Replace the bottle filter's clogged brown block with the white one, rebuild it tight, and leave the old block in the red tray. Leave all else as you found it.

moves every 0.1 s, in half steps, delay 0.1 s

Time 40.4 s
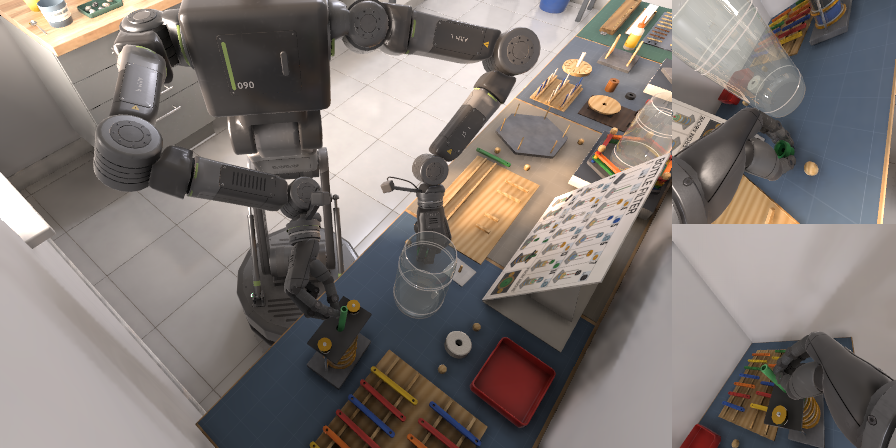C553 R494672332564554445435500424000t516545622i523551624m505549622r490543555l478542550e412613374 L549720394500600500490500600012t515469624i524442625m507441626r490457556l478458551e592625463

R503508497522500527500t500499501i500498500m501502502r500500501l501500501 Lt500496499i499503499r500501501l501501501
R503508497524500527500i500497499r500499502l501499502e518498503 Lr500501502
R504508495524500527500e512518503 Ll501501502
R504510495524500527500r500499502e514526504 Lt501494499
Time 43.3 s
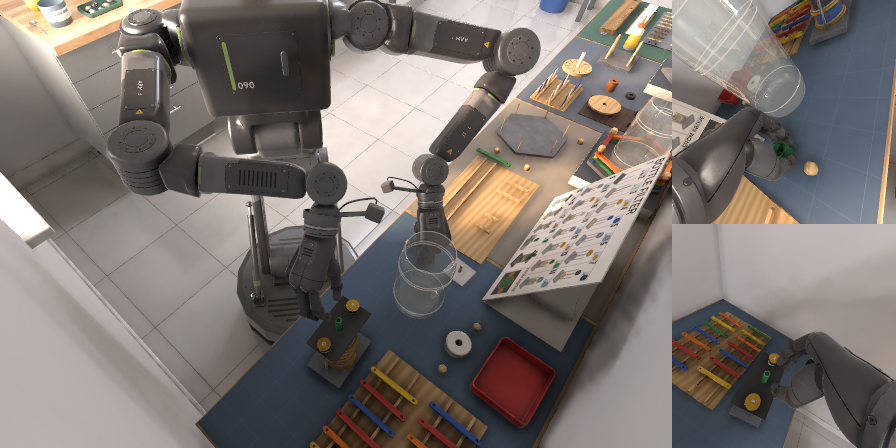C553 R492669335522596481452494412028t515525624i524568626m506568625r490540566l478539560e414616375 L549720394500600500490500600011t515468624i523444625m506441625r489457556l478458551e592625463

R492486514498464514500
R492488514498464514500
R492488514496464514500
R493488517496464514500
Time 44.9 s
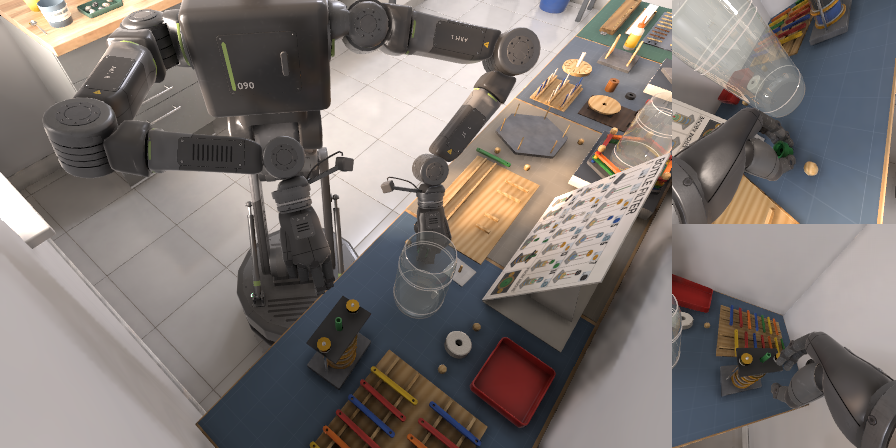C553 R488663345504599486530486406028t515525624i524568626m506568625r490540566l478539560e399605373 L549720394500600500490500600011t515468624i523444625m506441625r490457556l478458551e592625463

hold
hold
R499500498
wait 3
Rt504502501i500504500m500501500
Rt528515497i502522500m500512503r500499505l500500501
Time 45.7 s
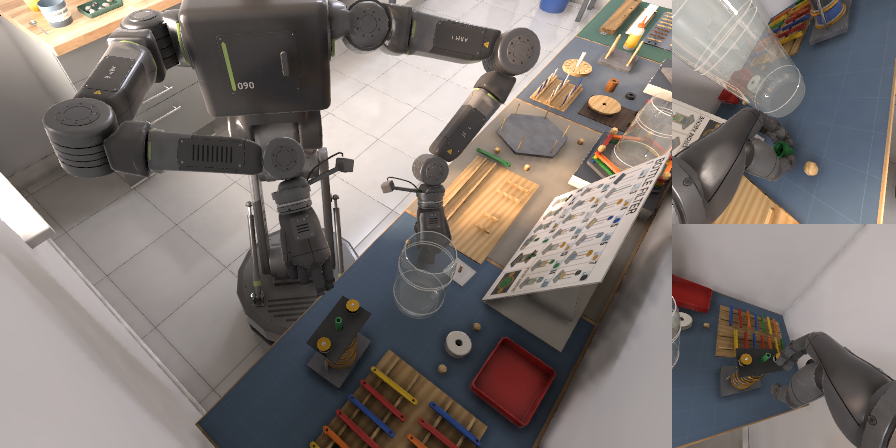C553 R488663345504599486530486406029t516525624i524569626m506568625r490540566l478539560e399605373 L549720394500600500490500600011t515468624i523444625m506441625r490457556l478458551e592625463

Rt547535485i503552490m500544502r498509534l500500514
Rt547552468i503562478m499563493r494551554l493523540
Rt522560457i501547477m498569475r493595533l482565537
Rt496549462i500523483r492595498l482578514
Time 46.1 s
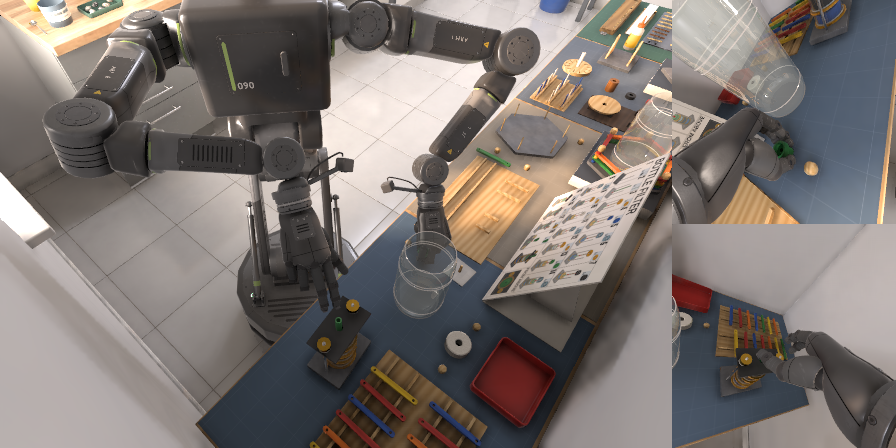C553 R488663345504599486530486406042t571574596i527631609m506631621r484585622l473559600e399605373 L549720394500600500490500600011t515468624i523444625m506441625r489457556l478458551e592625463

Rt485530477i499509492r498560477l485559490
Rt488511492i500502498m499504496l496520490
Rt496498505i501495505m500476516r502495504l498504497
Rt494488514i502484513m500419517r504446523l503478512
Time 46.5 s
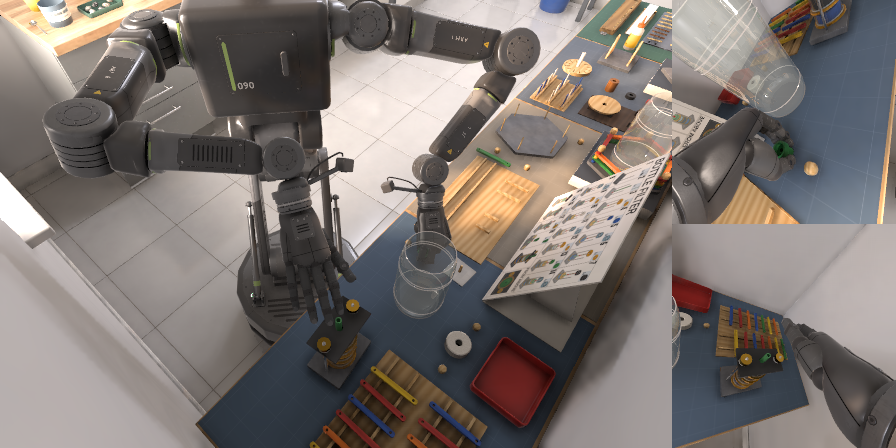C553 R488663345504599486530486406025t557603575i527638603m504647609r482643601l459615593e399605373 L549720394500600500490500600011t515468624i523444625m506441625r490457556l478458551e592625463

Rt487482518i502478516m501393478r507402499l513438505
Rt478481513i501477514m501418442r507408456l519423473
Rt482487507r504446441l514445455
Rt488495500i500492504l508482457
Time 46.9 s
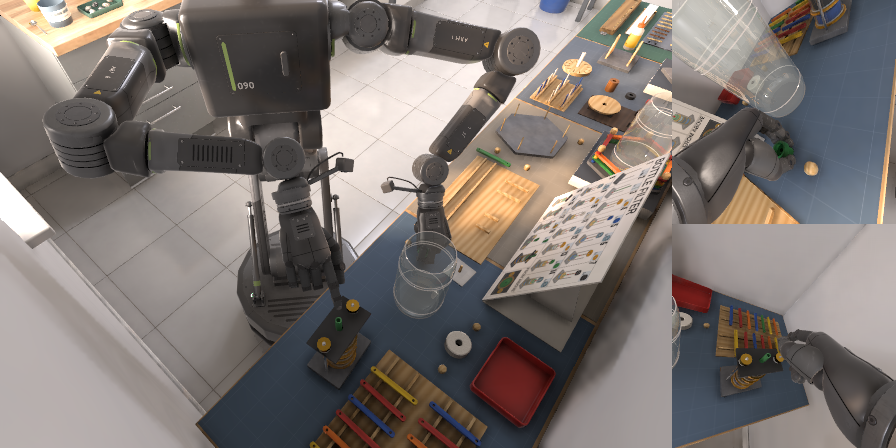C553 R488663345504599486530486406000t535581594i528611621m505540568r490537568l477536567e399605373 L549720394500600500490500600011t515468624i523444625m506441625r490457556l478458551e592625463

Rt496497500m500501493 Lt501491498m500506497
Rt498497502r500501494l501501493
R498506501t500497502m500500499r500501496
R498518501t500498501l500500499
